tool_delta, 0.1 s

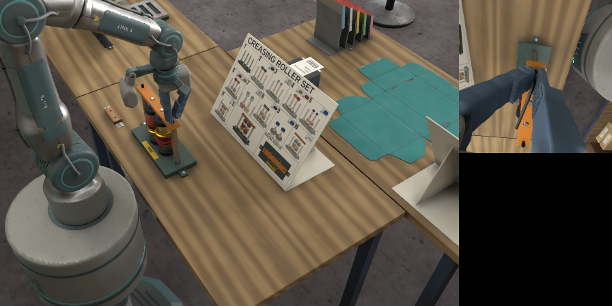R -164 905 1028, 0 100 -1, -91 -1 -42, 4. Base. Camera 1111, 0 71 70, 100 0 0

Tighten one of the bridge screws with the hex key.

R500499497500499502496 B500500500
